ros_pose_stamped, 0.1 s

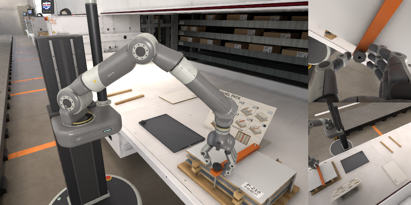R 491 472 720, 0 0 -100, 87 50 0, 48, tips 0 -36 176, 30 34 178, 0 35 178, -30 34 178. Base. Camera 958 -152 1342, -78 49 -39, 54 84 -1
pose: {position: {x: 0.4915, y: 0.4717, z: 0.7205}, orientation: {x: 0.501, y: 0.866, z: -0.002, w: 0.001}}
gripper: {position: 0.0484}
thumb: {thumb_x: 0.0000, thumb_y: -0.0365, thumb_z: 0.1760}
index: {index_x: 0.0303, index_y: 0.0344, index_z: 0.1779}
middle: {middle_x: 0.0000, middle_y: 0.0352, middle_z: 0.1785}
ring: {ring_x: -0.0303, ring_y: 0.0345, ring_z: 0.1779}
base: {forward: 0.0000, left: 0.0000, turn_left: 0.000}

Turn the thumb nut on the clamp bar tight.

pose: {position: {x: 0.4923, y: 0.4712, z: 0.7203}, orientation: {x: 0.285, y: 0.959, z: -0.002, w: 0.001}}
gripper: {position: 0.0485}
thumb: {thumb_x: 0.0000, thumb_y: -0.0366, thumb_z: 0.1760}
index: {index_x: 0.0303, index_y: 0.0348, index_z: 0.1778}
middle: {middle_x: 0.0000, middle_y: 0.0349, middle_z: 0.1784}
ring: {ring_x: -0.0303, ring_y: 0.0347, ring_z: 0.1779}
base: {forward: 0.0001, left: 0.0000, turn_left: 0.000}
